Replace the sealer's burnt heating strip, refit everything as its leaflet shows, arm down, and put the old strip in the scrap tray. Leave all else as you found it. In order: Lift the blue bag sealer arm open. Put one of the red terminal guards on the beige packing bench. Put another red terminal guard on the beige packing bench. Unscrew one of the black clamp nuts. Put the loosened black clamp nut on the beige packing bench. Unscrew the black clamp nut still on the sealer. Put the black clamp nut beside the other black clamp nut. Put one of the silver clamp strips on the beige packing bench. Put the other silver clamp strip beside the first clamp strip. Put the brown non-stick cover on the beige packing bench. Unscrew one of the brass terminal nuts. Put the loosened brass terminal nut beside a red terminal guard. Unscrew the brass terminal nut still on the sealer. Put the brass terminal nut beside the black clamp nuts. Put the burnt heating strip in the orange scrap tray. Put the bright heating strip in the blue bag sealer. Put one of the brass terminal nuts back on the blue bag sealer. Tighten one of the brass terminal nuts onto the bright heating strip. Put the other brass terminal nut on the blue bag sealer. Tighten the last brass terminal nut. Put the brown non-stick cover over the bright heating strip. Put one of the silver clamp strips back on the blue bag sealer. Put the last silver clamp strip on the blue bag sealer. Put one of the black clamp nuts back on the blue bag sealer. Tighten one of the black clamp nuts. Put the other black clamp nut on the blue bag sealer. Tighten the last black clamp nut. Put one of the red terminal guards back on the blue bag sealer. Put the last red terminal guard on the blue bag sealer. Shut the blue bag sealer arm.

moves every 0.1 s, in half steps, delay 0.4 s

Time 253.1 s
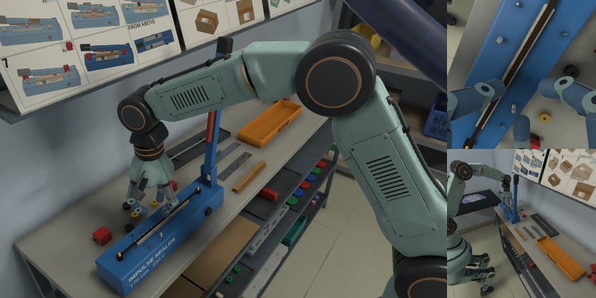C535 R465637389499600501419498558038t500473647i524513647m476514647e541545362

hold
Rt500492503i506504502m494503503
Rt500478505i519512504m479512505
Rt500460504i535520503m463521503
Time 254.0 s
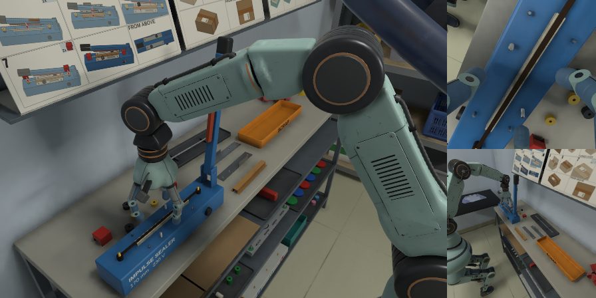C535 R467637388499600501419499558095t500444652i547527652m452528652e543544361

Ri500500499m500500499
Rt500514500i490494500m510494500
Rt500513500
Rt500511500i490494500m510494500
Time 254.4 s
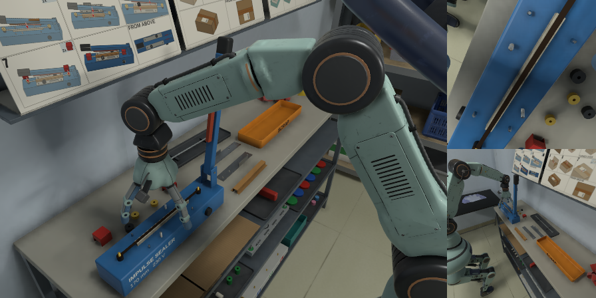C535 R467637388499600501419499558142t500419647i570540647m430541647e543544361

Rt500506499i491495499m509495499
Rt500505500i490495500m510495500
Rt500505500i490494500m510494500
Rt500505500i489494500m511494500
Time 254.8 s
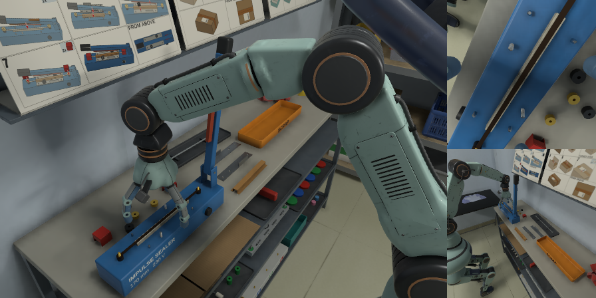C535 R467637388499600501419499558125t500431647i561535647m438535647e543544361

Rt500507500i490494500m510494500
Rt500508500i490494500m510494500
Rt500509500i490494496m510494497
Rt500509500i490494492m510494493
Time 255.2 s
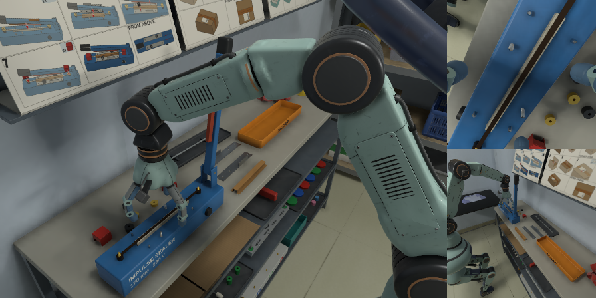C535 R467637388499600501419499558104t500437647i550529647m449529647e543544361

Rt500509500i489494488m510494489
Rt500509499i489494489m511494488
Rt500511493i490494493m510494492
Rt500512489i491495497m510494496
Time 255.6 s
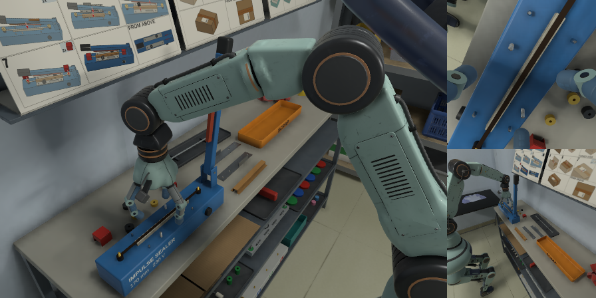C535 R467637388499600501419499558078t500446647i538522645m462522645e543544361

Rt500512487i490494499m509495499
Rt500512492i489494500m511494500
Rt500509496i496497500m504497500
Rt500507499i495497500m505497500
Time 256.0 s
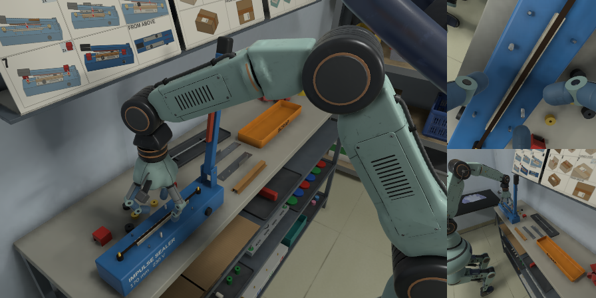C535 R467637388499600501419499558050t500459643i525514633m475515633e543544361

Rt500505500m503498500
Rt500505500
Rt500507500
Rt500506500
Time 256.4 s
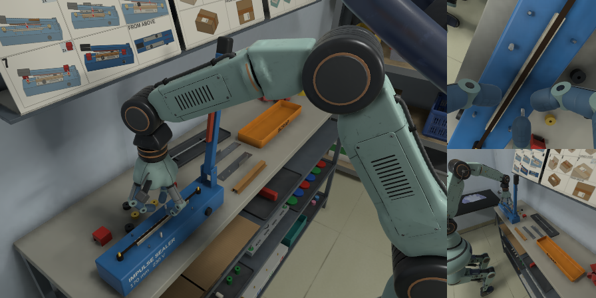C535 R467637388499600501419499558027t500473633i516509633m484509633e543544361

Rt500506500
Rt500501499i499500499m502499499
Rt500503498i495497497m506497497
Rt500502500i500501500m500500499
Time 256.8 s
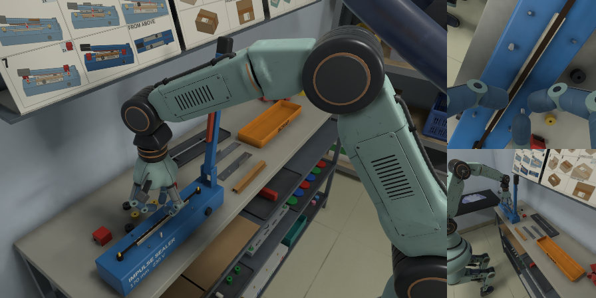C535 R467637388499600501419499558018t500479633i513507633m487508633e543544361

Ri501501501m499501501
hold
hold
Rm499500500
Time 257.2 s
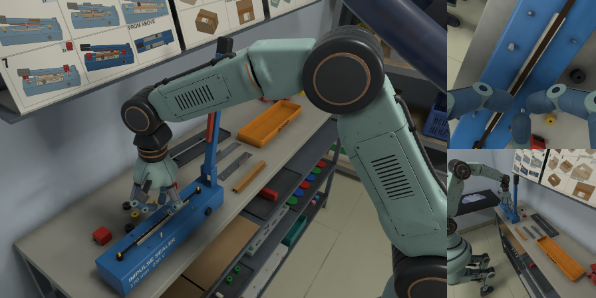C535 R467637388499600501419499558012t500483632i511506631m489506632e543544361

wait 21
R498510500
R498524500
R498530500
R500530500
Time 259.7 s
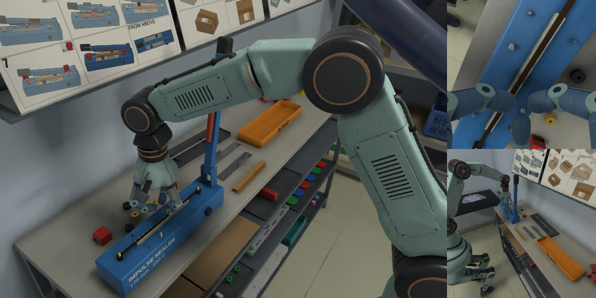C535 R467637388499600501419499558014t500485633i513508633m487507633e543544361

R500524500
R500518500
R500512500
hold
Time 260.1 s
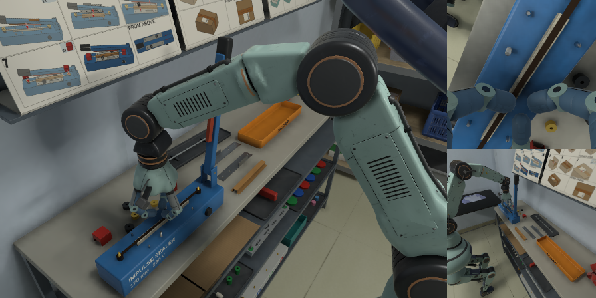C535 R466642388500600500419499558014t500485633i513508633m487507633e541545361

hold
Rt500501500i499499500m501500500
Rt500505500i496497500m504498500
hold
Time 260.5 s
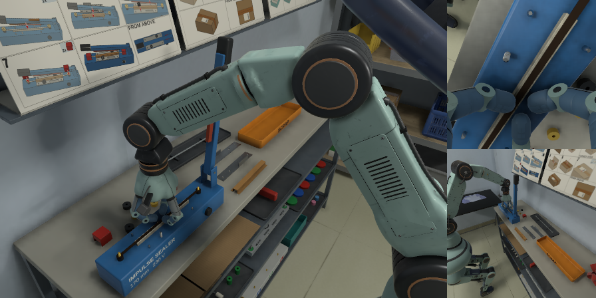C535 R466646388500600500419499558014t500485633i513508633m487507633e540546362

Rt500505500i495497500m504498500
Rt500500499i495497500m504498500
Rt500499499i499500500m504498500
Rm504497500
Rt500502499i498499499m501499499
Rt500505498i495497497m503498497
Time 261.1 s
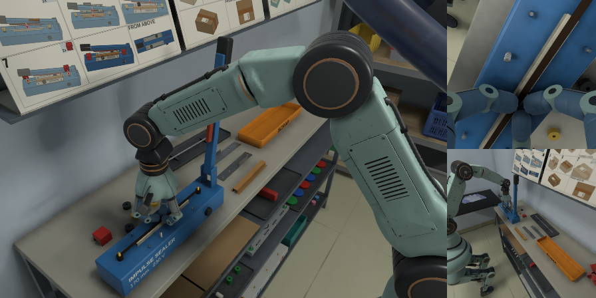C535 R466645388500600500419499558007t500488634i509505633m490505633e540546362

Rt500506497i494496496m504498496
Rt500505497
R500498500m504497496
R500492500
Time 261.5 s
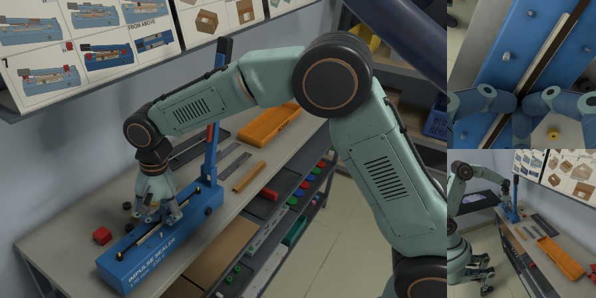C535 R466646388499600501419499558005t500486633i508505633m493504633e540546362

R500486500
R500484500
R500482500
R500480500
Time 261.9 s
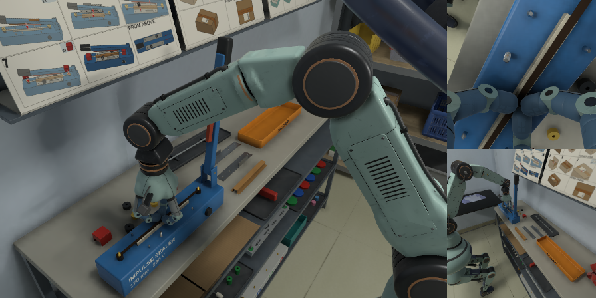C535 R466645388499600500419499558004t500487633i507504633m493504633e540546362

R500486498
R500494498
hold
hold
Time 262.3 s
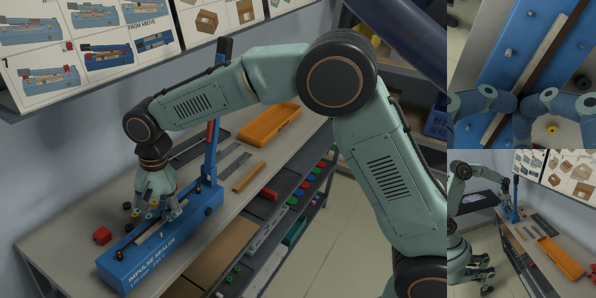C535 R466642388499600501419499558003t500487634i506504632m494504632e541545361

R502496500
R504476502
R510454503
R532436505498500500500
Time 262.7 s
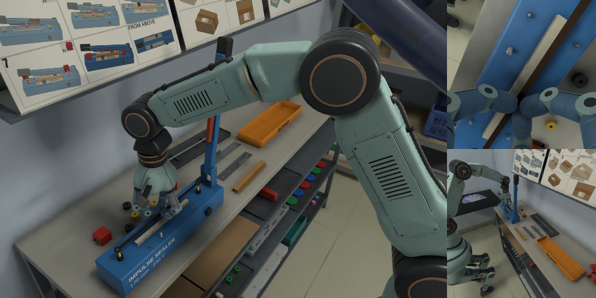C535 R466640388499600501419499558003t500487634i506504632m494504632e542544361

R557434508
R581454511498500498500
R597478514498500498500
R603494515496500498500
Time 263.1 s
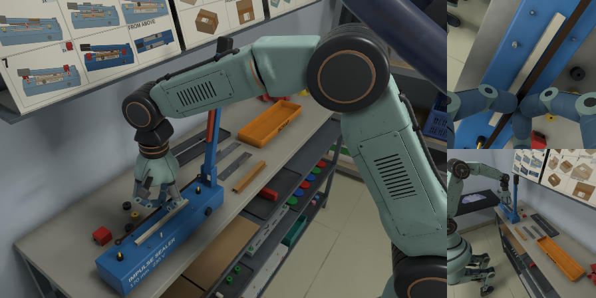C535 R468633388499600500419499558003t500487634i506504632m494504632e544543360

R605500515
R605504515498500496500
R603504515498500496500
R605506519496500496500
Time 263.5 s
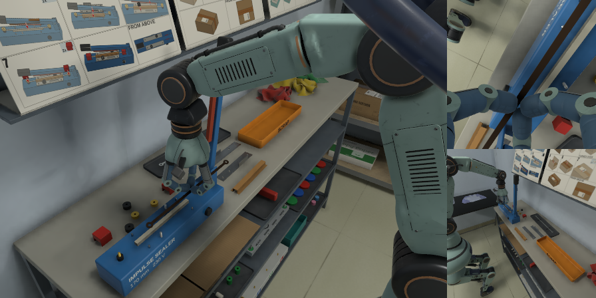C535 R487625391500600499418500558003t500487634i506504632m494504632e559535357

R604508527
R592510544496502498500
R578514563
R558518583498500496500
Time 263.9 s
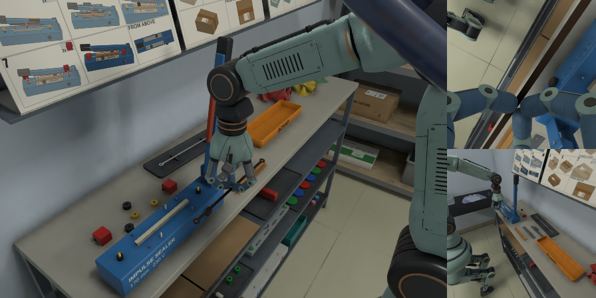C535 R510626394501600497418502558003t500487634i506504632m494504632e573530351

R538520597498500496500
R519522605498500496500
R507522607
R499522606500500498500
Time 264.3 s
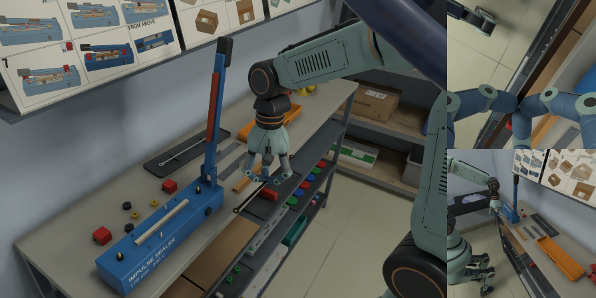C535 R529628405501600494419504558003t500487634i506504632m494504632e578529347

R497522606500500498500
R497524608500500498500
R497524608
R497522606500500500500
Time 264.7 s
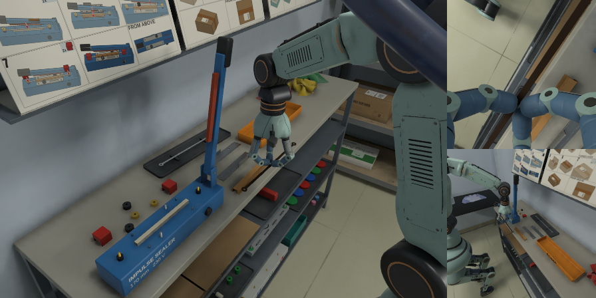C535 R532632427503600492419507558003t500487634i506504632m494504632e569533360

R497522608500500500500
R497524608500500498500
R497526608500500498500
R497530602
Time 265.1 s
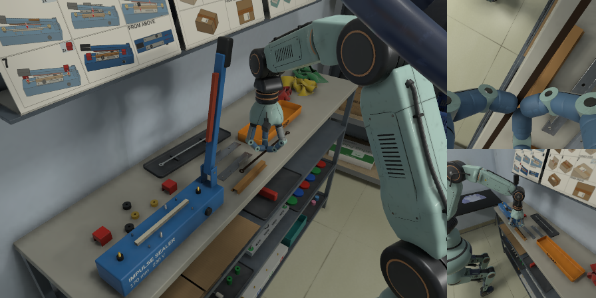C535 R532636449504600491419509558003t500487634i506504632m494504632e562541379

R498534592500500500500
R499538568
R498538542
R498524520
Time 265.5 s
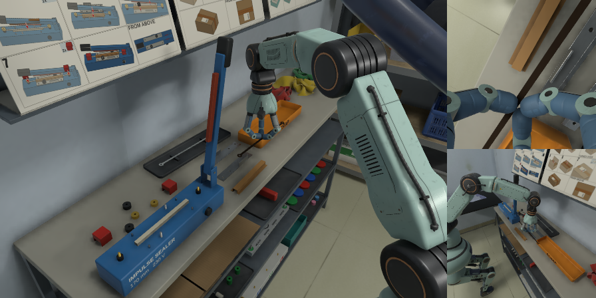C535 R531641472505599490419510558003t500487634i506504632m494504632e558556398

hold
hold
hold
B500499500
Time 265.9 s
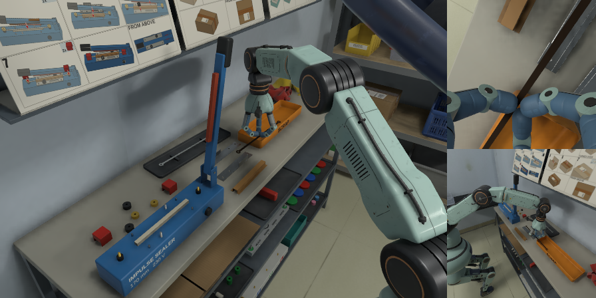C535 R531648485506599489419511558003t500487634i506504632m494504632e557572411

B502494500
B503488500
B505482500
B506477500
B508473500
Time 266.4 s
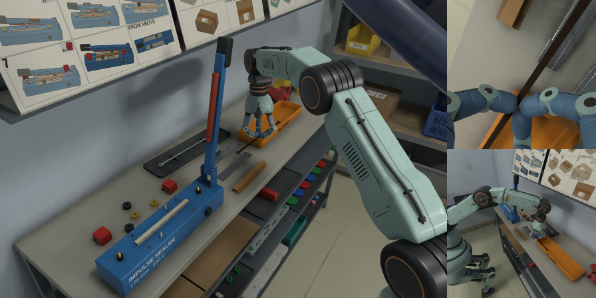C535 R531649485505599490419510558003t500487634i506504632m494504632e557573412

B509469500
B509466500
B509465500
B510465500
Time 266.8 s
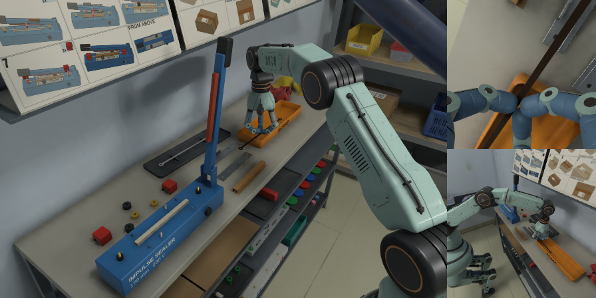C535 R534649492505599490419510558003t500487634i506504632m494504632e559572419

B510466500
B509468500
B508471500
B507475500
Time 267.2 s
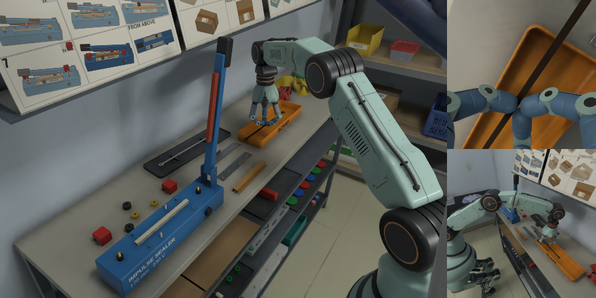C535 R539649507505599490419510558003t500487634i506504632m494504632e564572433

B506480500
B504485500
B502491500
hold
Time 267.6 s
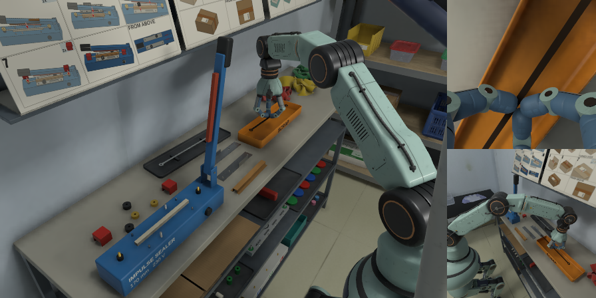C535 R544649521505599490419510558003t500487634i506504632m494504632e569573447

hold
hold
hold
hold
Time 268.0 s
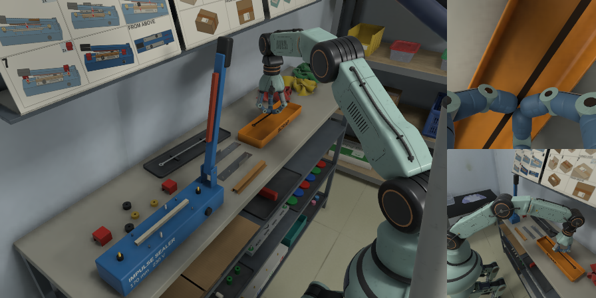C535 R546649528505599490419510558003t500487634i506504632m494504632e571573453

hold
hold
R500502502
R502504502
